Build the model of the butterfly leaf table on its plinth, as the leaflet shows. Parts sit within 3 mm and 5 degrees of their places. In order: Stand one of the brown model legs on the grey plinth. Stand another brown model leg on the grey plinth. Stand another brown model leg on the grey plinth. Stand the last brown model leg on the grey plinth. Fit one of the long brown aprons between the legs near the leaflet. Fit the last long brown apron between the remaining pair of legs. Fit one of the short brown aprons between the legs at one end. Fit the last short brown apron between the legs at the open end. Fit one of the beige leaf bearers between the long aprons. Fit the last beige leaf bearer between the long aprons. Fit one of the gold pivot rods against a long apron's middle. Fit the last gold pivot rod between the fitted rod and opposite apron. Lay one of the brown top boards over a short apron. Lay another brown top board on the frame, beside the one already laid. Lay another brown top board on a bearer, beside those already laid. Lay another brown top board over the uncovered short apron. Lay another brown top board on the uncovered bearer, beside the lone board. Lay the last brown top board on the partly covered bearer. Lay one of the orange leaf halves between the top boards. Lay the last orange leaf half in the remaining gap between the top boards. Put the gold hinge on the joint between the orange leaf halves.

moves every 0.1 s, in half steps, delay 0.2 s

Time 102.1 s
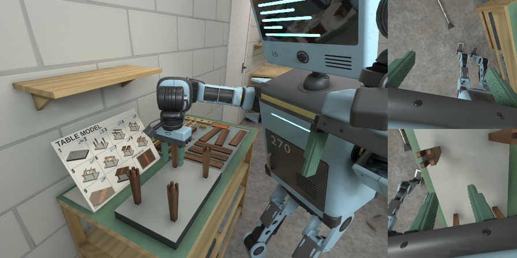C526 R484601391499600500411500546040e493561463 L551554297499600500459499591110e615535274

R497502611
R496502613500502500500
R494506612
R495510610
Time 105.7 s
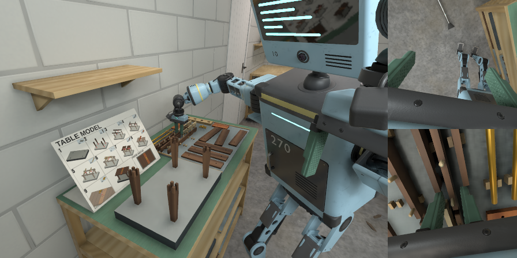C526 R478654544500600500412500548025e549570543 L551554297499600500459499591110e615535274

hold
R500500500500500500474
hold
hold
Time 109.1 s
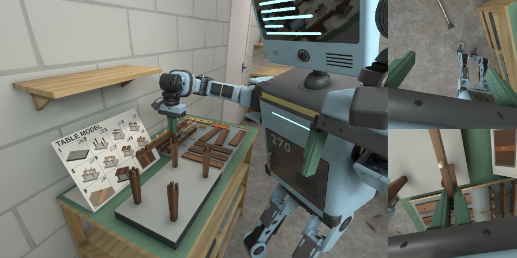C526 R476604443500600500412500547007e505569508 L551554297499600500459500591110e616534274

R484520460
R494514486
hold
hold
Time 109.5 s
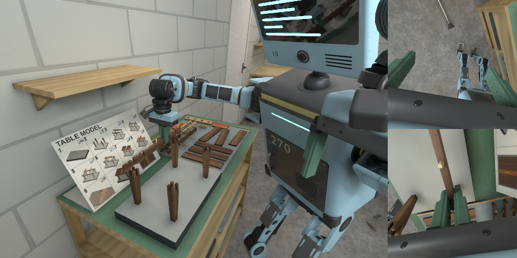C526 R471607431500600500412500547007e501569500 L551555297500600500459499591110e615535274

R500500500
hold
R497502501500498500500
R499506502500496500500
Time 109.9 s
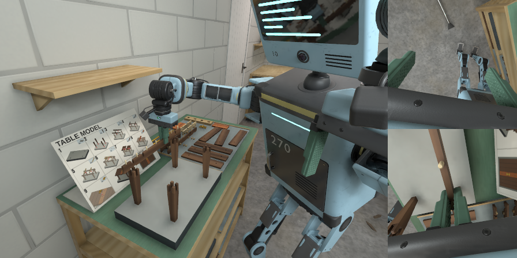C526 R471607431499600500412500547007e501569500 L551554297499600500459499591110e615535274

R499510502
R500510500
R500510500
R500512500
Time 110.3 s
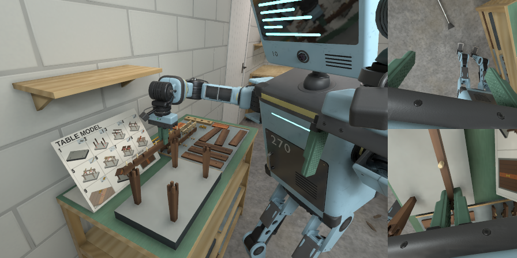C526 R471608431500600500411500546007e501569500 L551554297499600500459499591110e615535274

R500512500
R500510500
R500510500
R500512500
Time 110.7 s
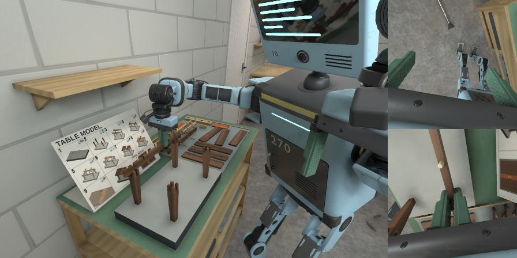C526 R471611431500600500411500546007e501570500 L551554297499600500459499591110e615535274

R500512500
R500510500
R500510500
R500512500
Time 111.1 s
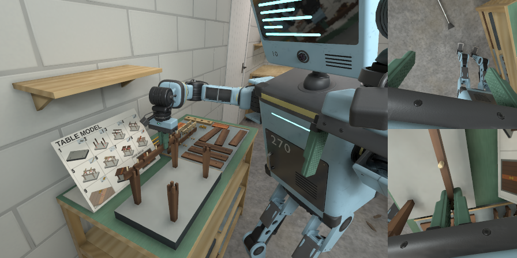C526 R471613431500600500411500546007e501571500 L551554297499600500459499591110e615535274

R500512500
R500508500
hold
hold
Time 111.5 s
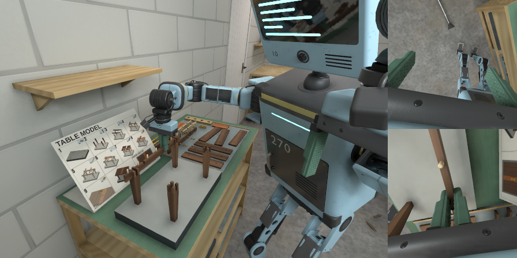C526 R471616431499600499411500546007e501572501 L551554297499600500459499591110e615535274

R500504500500500500519
hold
hold
R500498500
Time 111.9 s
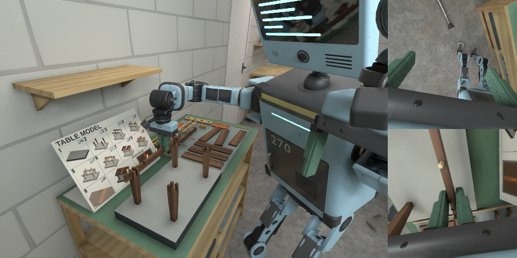C526 R471616431499600500411500546026e501573501 L551554297499600500459499591110e615535274

R500492500
R500472500
R501448503
R505426512
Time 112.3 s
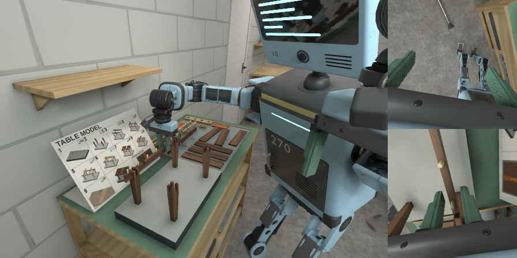C526 R471615431499600500411500546026e501572501 L551554297499600500459499591110e615535274

R511420526
R525446556
R537482582
R537510595
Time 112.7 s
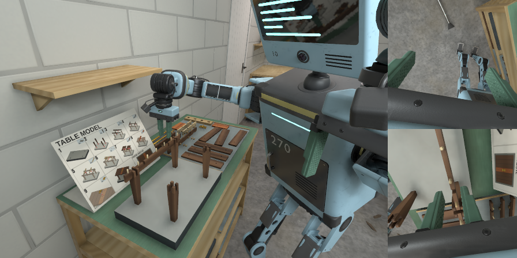C526 R474599437499600499411499546026e503567505 L551554297499600500459499591110e616535274

R531524597
R524532593
R521538591
R516544591
